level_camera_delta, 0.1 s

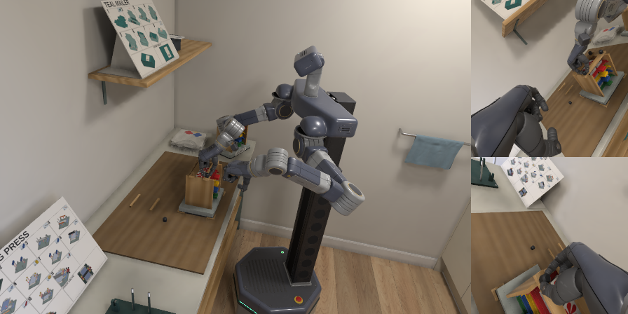R -52 796 1278, 0 100 0, -95 0 -31, 5, tips 15 32 124, 16 60 125, 7 44 64, -10 41 57, -21 41 51. L 55 667 1012, -20 97 16, 76 26 -59, 19, tips 16 -23 107, 17 -71 107, 6 -43 74, -10 -40 66, -21 -39 60. Base. Camera 1024, 5 48 88, 100 -9 0

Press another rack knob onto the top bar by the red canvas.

R500499500500500500495t501518494i503482492m500500499r499501500l500500500 L500500500500500500501t500500500i500499501m500500500r500500500l500500500 B500500500
